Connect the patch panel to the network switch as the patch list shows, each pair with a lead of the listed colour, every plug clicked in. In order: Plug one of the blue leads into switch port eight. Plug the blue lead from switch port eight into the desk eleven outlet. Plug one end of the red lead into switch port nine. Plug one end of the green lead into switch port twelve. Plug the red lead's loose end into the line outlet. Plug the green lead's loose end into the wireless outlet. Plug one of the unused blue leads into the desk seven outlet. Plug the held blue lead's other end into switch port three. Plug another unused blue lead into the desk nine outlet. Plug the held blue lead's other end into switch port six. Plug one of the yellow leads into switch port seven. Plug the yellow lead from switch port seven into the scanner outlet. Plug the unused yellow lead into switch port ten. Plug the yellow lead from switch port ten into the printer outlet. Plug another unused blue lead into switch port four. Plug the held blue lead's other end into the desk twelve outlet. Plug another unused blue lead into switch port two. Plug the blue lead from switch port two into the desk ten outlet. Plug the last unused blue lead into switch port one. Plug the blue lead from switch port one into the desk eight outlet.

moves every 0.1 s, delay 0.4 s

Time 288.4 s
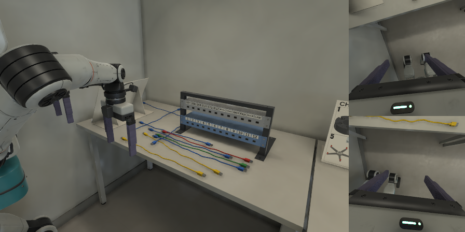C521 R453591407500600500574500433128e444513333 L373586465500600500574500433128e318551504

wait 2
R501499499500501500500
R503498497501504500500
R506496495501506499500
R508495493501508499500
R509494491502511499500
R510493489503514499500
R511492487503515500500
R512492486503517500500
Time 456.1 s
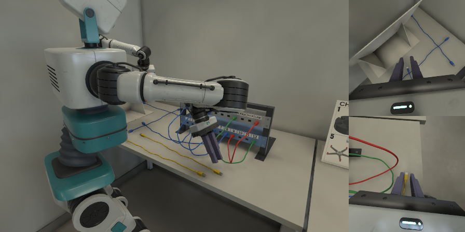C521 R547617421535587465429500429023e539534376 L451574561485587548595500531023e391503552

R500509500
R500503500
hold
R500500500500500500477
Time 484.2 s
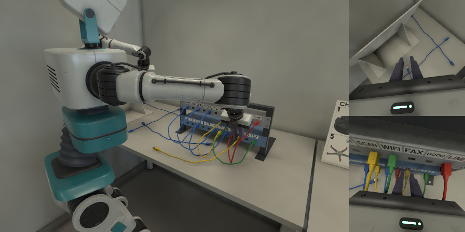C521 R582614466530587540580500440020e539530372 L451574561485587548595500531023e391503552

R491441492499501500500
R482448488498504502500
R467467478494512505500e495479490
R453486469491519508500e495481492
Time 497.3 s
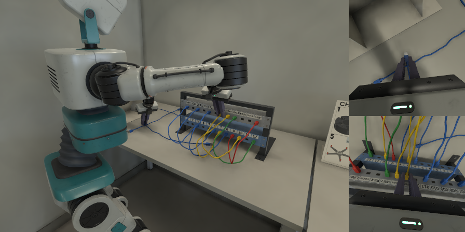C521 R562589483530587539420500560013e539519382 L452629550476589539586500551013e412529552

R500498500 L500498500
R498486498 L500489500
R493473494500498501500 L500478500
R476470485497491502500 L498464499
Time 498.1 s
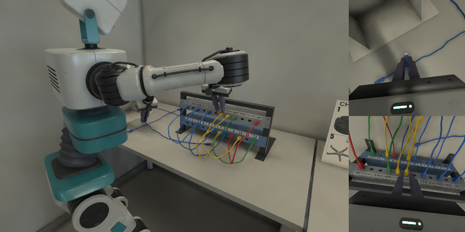C521 R559581481529587540418500558020e539516380 L452623549477589539586500551013e410526553

R444497515486469503500e498488545 L476451504501508501500
R449500521485468501500 L474454506501510501500
R454501524486468500503 L473455507501512501500
R457504524487469498500 L474454507500516501500
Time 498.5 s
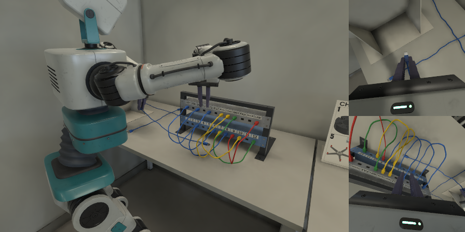C521 R535573475509593534403501525020e537511376 L447600549477587543587499549013e403514553

R459508524487469496500 L477454507500520501500
R463518523488469494500 L483459508500523501500
R469530520489470493500 L489467507500524501500
R478542516490470492500 L493476505501520501500
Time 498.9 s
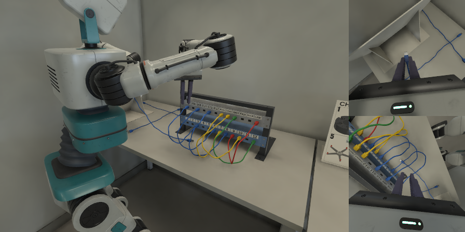C521 R514573485497599514403500476020e535507399 L436579552485587547595499532013e383506553

R486551513492470491500 L496483504501514501500
R491555511494472491500 L499491503500508501500
R493554510495475491500 L500497501
R495544508497482493500
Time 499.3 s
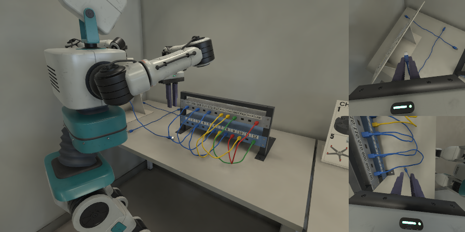C521 R498583494504600495424500434023e524509425 L429562554502587550600499498013e360511549

R496531506499489496500
R498517503
R500506501501499499500
hold
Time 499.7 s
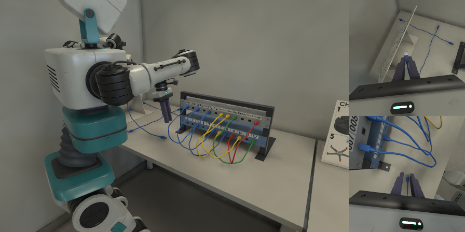C521 R494607499521597489457499410023e514520440 L428559555506587550599500488013e354514547

hold
hold
L499500500500493500500
L497500499500486500500
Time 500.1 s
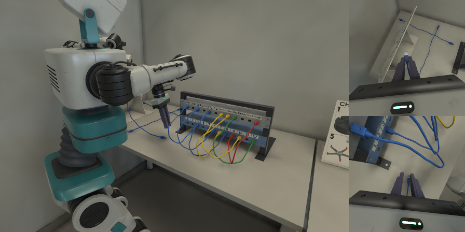C521 R494613500524597490463500407023e511524444 L428559555506587550599500488013e355514547

L495500499500478500500e519483504
L494499499500473500500e524479503
Re498497501 L494499498500471500500e525481503
L494500498500470500500e523479500
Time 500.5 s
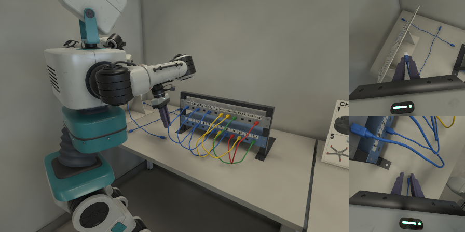C521 R493613500524597490463500407023e511524443 L428559555502587550600500495013e356513548

L494501497500469500500e521480499
R500500500 L495500497500470500500e519487500
L495500496500471500500e515493501
L496500496500473499500e513495500
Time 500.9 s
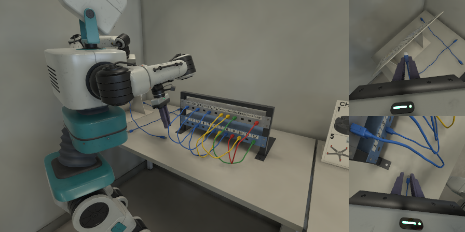C521 R493613500524597490462500407023e511524444 L425559554482587547593500536013e365505549

L497500497500479500500
L497500498500486500500
L498500499501493500500
hold
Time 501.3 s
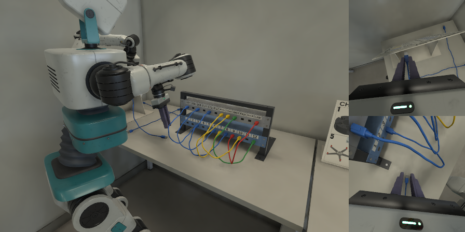C521 R493613500524597490462500407023e510523444 L423559553463587534568500574013e374499549

L500499500500500500500
hold
L501500500
hold
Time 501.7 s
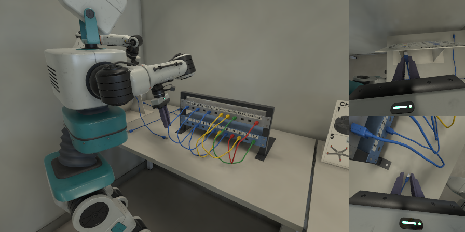C521 R493613500524597490462500407023e510523444 L422559552458586527553500585013e377498549

R499501500500501500505
R496507501500503500500
R491514502500506500500
R488519502500511500500
R487522502500513500505
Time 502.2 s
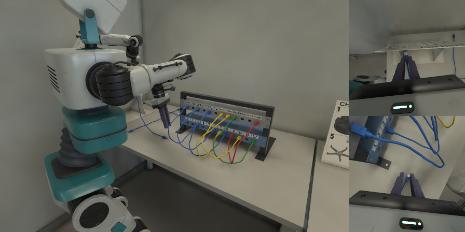C521 R493613500524597490462500407023e510523444 L422559552458587527553500585013e377498549

R489523502500511500497
R491523502500508500500
R495520502
R499516501501501500507
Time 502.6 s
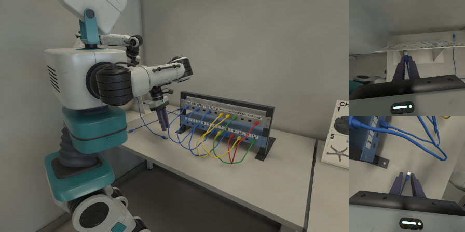C521 R490618501523597488453500412028e507527446 L422559552458587527553500585013e377498549

R500508500
R500502500
R500500500
R500500500500500500475
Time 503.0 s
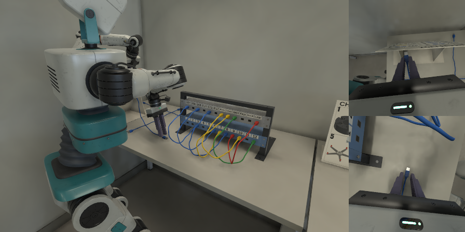C521 R486628501521596484443499418025e502535449 L422559552458587527553500585013e377498549

hold
hold
hold
hold
hold
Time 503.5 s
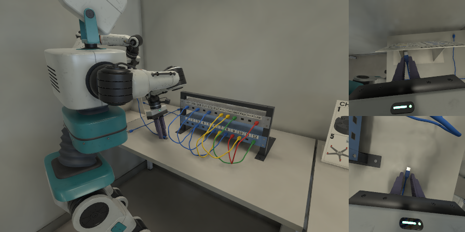C521 R486630501521597485442500418025e502536449 L422559552458587527553500585013e377498549

hold
hold
hold
hold
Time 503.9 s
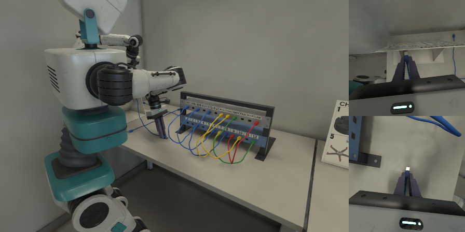C521 R486630501521597485442500418013e502536449 L422559552458587527553500585013e377498549

L499500499500506500500
R500498500 L499500499500513500500
R501486500 L499500499500518500500
R503471500500499500500 L499500499499522500500
R505456501500496500500 L499500499499524500500
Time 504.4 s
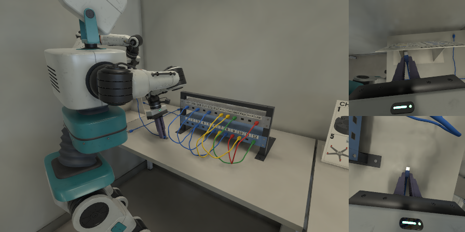C521 R486630501521597485442500418013e502536449 L422559552458587527553500585013e377498549

R506446502499491500500 L499500499500526500500
R507441502499484500500 L499500500500527500500e477510497
R508441501499478500500 L501500499500527500500
R512442500499474500500 L510503494500527500500
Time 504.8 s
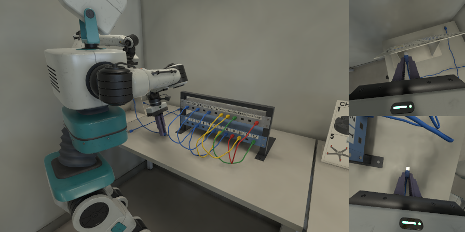C521 R487624502521597486443500418013e504532448 L422559552466587537574500568013e372500549

R518445498499471500500 L520507488500526500500
R530457492499469500500 L528510484499524501500
R542471486499468500500 L534511482499523500500e516490502
R549485482500468501500 L539512480500520499500e525485502
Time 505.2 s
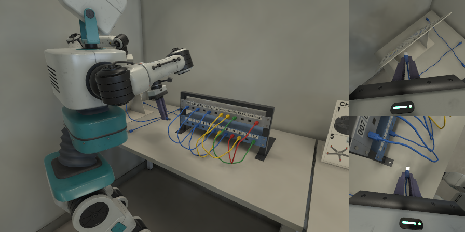C521 R490599502524597491464501407013e509516444 L421559551484587547595500532013e363504548

R552495480500468500500 L541512478500516499500e536483502
R553500479499468500500 L543513477499509500500e550481500
R554501478499469500500 L545514477e559482498
R555502477499472499500 L545514477e561486493
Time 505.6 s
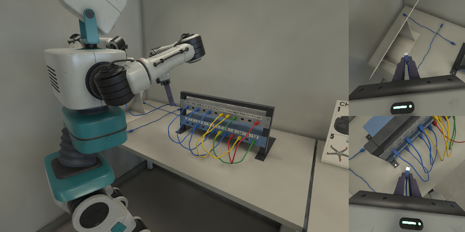C521 R503579499526597503510500401013e519506431 L433563545502587550600501495013e366503549

R552505477499475499500 L543513478
R545516481500480500500 L539512480
R537527486500485500500 L536511482
R527526497500492499500 L532509484
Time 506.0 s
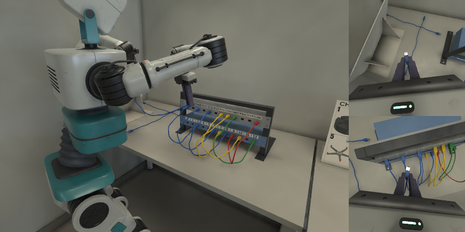C521 R526578490521597515556501417013e533508408 L452569535509587549598501480013e388495548

R518517507 L526507487
R508508508 L514504493
R502502504
R500500501
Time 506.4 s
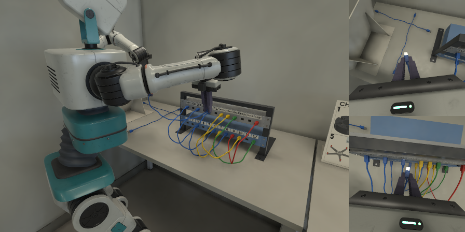C521 R546585481515597520579501438013e538516392 L469574526509587549598501480013e412493543

hold
L500500500
hold
hold
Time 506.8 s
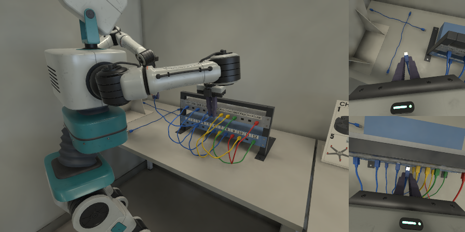C521 R551590483516597521580500440013e538519395 L477576522510587549598500480013e420494540

hold
R502499502
R503499504
R503500504
R503500504
R504500505
